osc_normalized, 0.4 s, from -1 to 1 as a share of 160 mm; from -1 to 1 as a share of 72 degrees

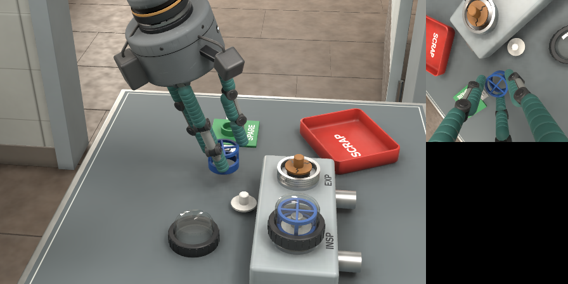R 472 178 52, 28 16 -95, 4 -99 -16, 39. Camera 558 -514 505, -12 83 -54, 99 13 -2

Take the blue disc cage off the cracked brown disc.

[-0.010, 0.006, -0.107, 0.002, 0.003, 0.015, 0.54]
